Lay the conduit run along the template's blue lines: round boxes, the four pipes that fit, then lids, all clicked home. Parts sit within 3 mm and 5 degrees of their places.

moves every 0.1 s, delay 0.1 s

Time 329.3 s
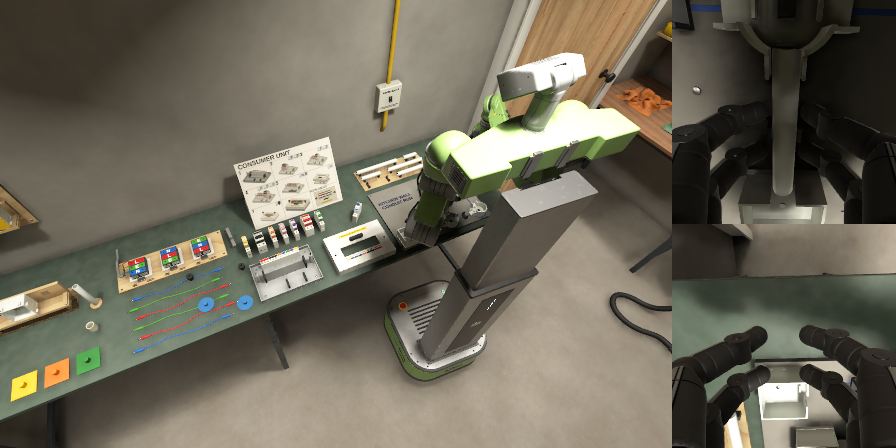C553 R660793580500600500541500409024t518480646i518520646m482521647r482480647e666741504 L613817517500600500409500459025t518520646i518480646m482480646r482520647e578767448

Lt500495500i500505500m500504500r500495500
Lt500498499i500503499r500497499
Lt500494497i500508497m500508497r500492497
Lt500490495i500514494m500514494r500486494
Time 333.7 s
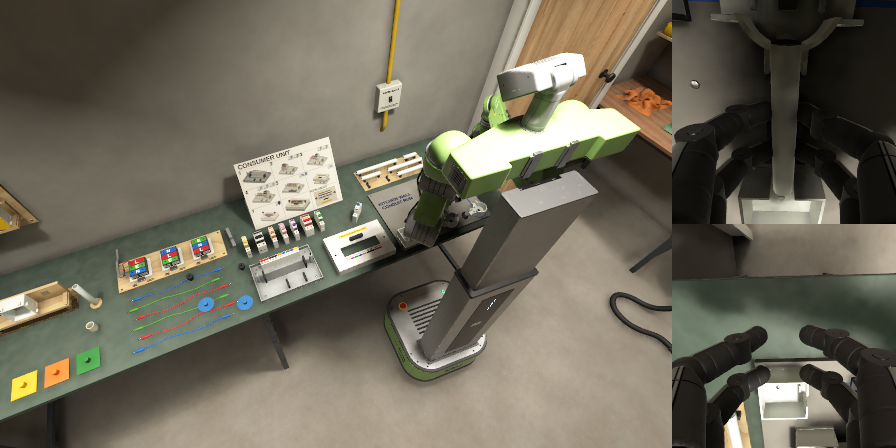C553 R660793580500600500541500409024t518480646i518520646m482521647r482480647e666741504 L612817517498600505409500459014t518515646i518485646m482485646r482516646e578767447

Lt500501500i500499500m500499500r500501500
Lt500501500i500499500m500499500r500501500
Lt500502500i500498500m500498500r500502500
Lt500502500i500498500m500498500r500502500
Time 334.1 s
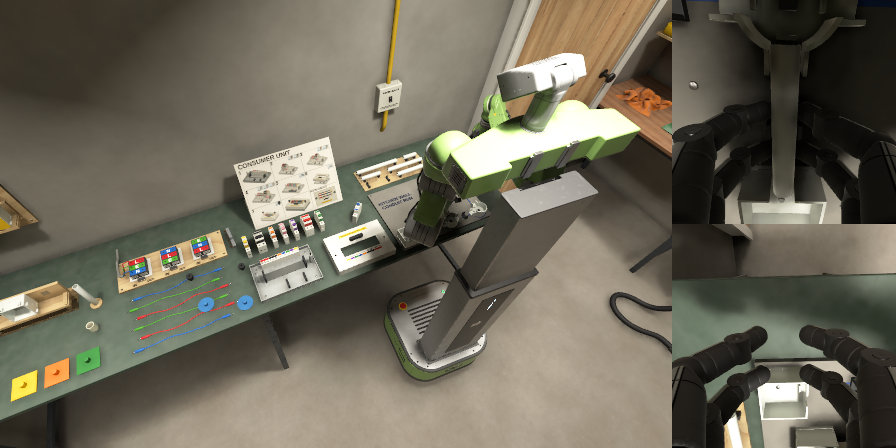C553 R660793580500600500541500409024t518480646i518520646m482521647r482480647e666741504 L612817517498600505409500459018t519517646i518483647m482483646r482517646e578767447

Lt500503500i500498500m500497500r500502500
L500499499t500502500i500498500r500502500
Li500498500m500498500
Lt500501500
Lm500499500r500501500
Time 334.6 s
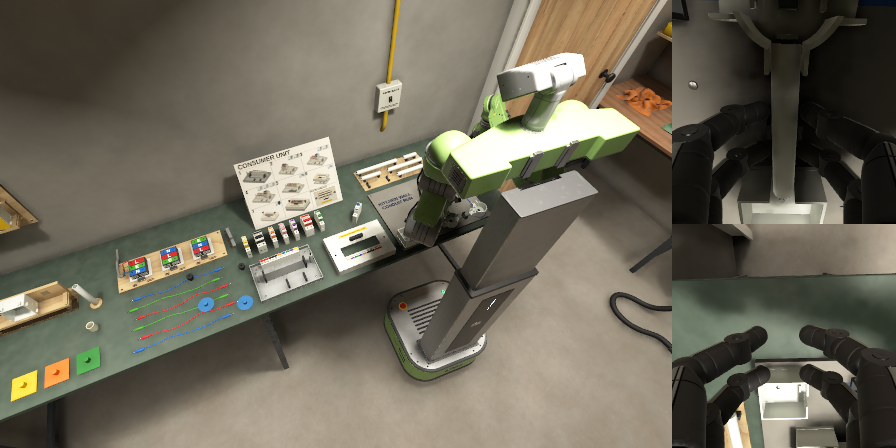C553 R660793580500600500541500409024t518480646i518520646m482521647r482480647e666741504 L612817518498600504409500459024t519520646i518480647m482480646r482520646e578767447

Li500499500
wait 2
L500498499
L500497499t500498500i500503500m500502500r500498500
Lt500496500i500505500m500504500r500496500
L499499499i500505500
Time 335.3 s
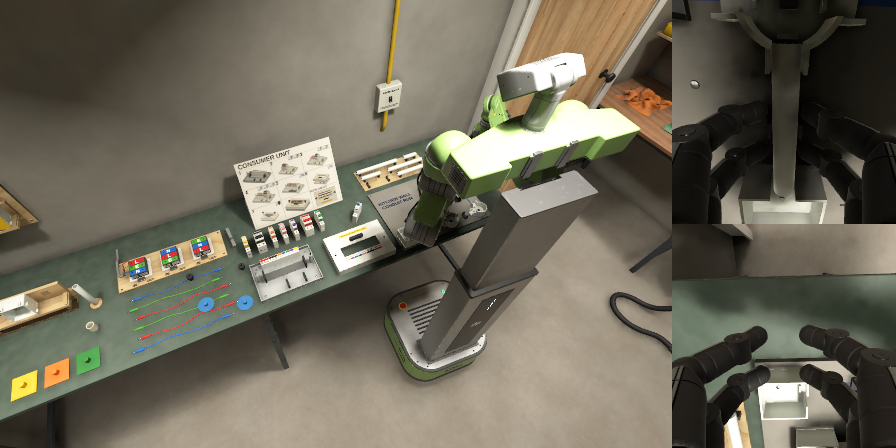C553 R660793580500600500541500409024t518480646i518520646m482521647r482480647e666741504 L612817518498600505409500459025t519520646i518479647m482480646r482520646e578767448

L499499499t500496500i500505500m500504500r500496500
Lt500499500i500503499m500502500r500498500
Lt500495498i500509496m500508497r500492497
Lt500491496i500515493m500513494r500486494
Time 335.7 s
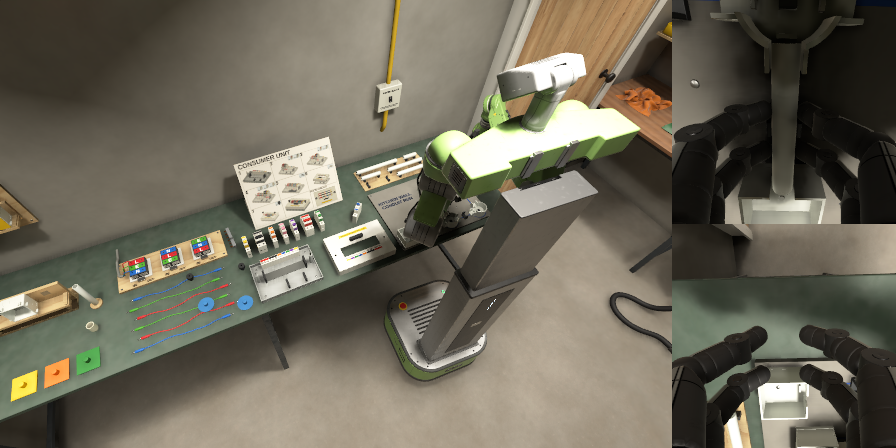C553 R660793580500600500541500409024t518480646i518520646m482521647r482480647e666741504 L612817518498600504409500459018t519517647i518483647m482483647r482517647e578767447

Lt500489495i500516493m500515493r500484493
Lt500490496m500514495r500485494
Lm500513495
L500500499499500500500
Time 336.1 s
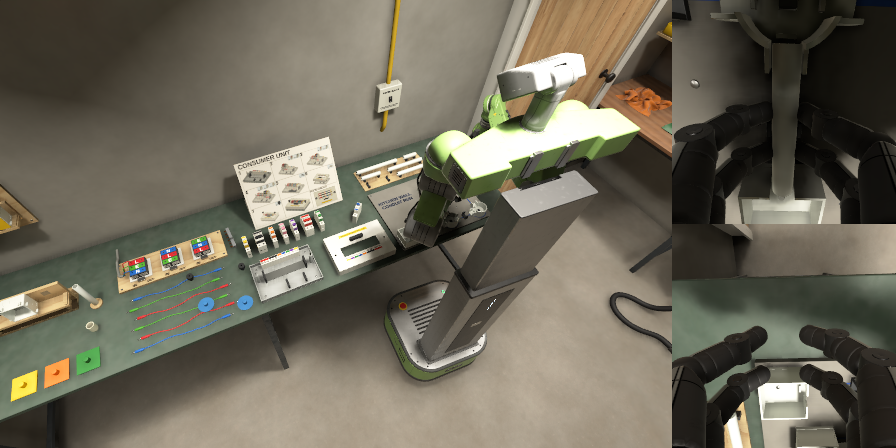C553 R660793580500600500541500409024t518480646i518520646m482521647r482480647e666741504 L612817518498600504409500459015t519516646i518485646m482485645r482516646e578767447

L500498499498501499500i500514495
L500497499497501498500
L500497498497501499500
L501499497
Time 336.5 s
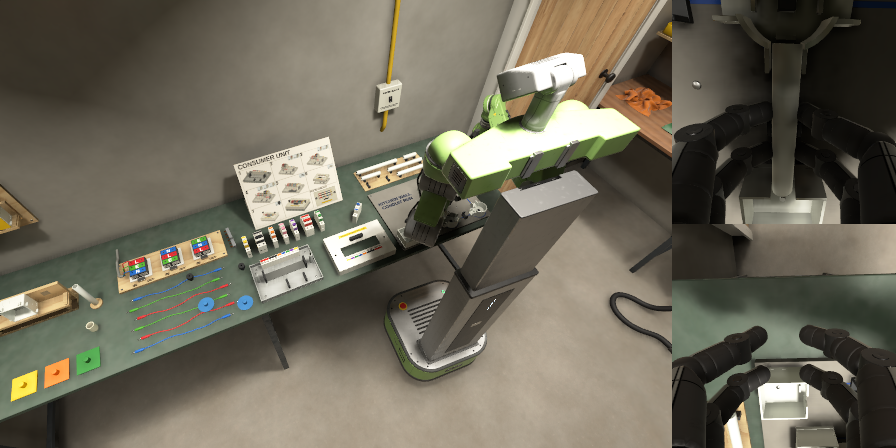C553 R660793580500600500541500409024t518480646i518520646m482521647r482480647e666741504 L612816518499600502409500459015t519516646i518485646m482485645r482515646e578766448

L501502497
L500505498t500493497i500511496m500510496r500489496
Lt500498499i500504499m500504499r500496499
Lt500501500i500499500m500499500r500501500
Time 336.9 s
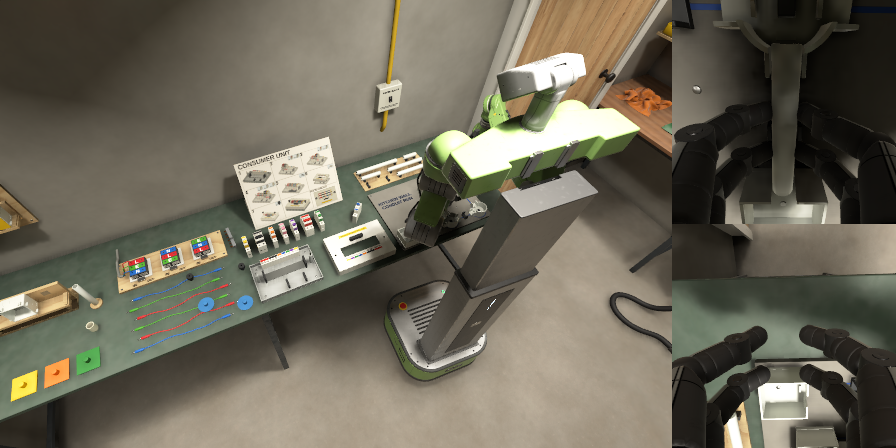C553 R660793580500600500541500409024t518480646i518520646m482521647r482480647e666741504 L613817517499600500408500460015t519516646i518485646m482485645r482516646e579766449

Lt500501500i500498500m500499500r500501500
Lt500502500i500498500m500498500r500502500
Lt500502500i500498500m500498500
hold
Li500498500r500501500
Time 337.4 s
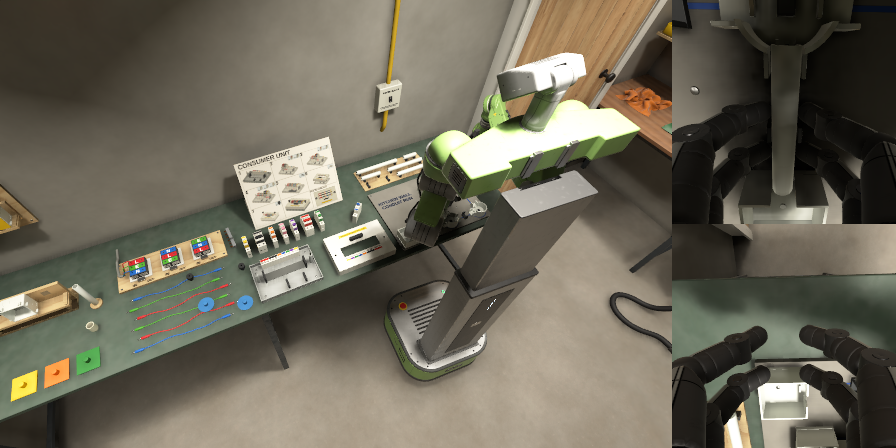C553 R660793580500600500541500409024t518480646i518520646m482521647r482480647e666741504 L613817517499600500408499460021t519518646i518482646m482482646r482518646e579766449

Lt500501500i500498500m500498500r500502500
Lt500502500i500498500
hold
Lt500501501m500499501
Lr500501501
hold
L500499499r500501500
L500498499t500497500i500502500m500503500r500497500
L500498499t500495500i500504501m500506500r500494500
